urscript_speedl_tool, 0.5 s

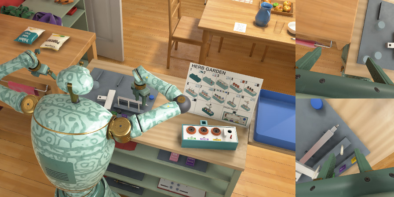R -19 1271 1219, 1 100 -1, 67 -1 -74, 46. L -567 1165 1315, 14 90 42, 95 0 -31, 110. Base. Camera 1391, 1 72 70, 100 -2 0

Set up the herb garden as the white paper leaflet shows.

speedl(in_tool([-0.002, -0.008, 0.006, 0.00, -0.01, 0.00]), a=5) # right
rq_move(147) # right
speedl(in_tool([0.000, 0.000, 0.000, 0.00, 0.00, 0.00]), a=5) # left
rq_move(0) # left
set_base([0.000, 0.000, 0.000])
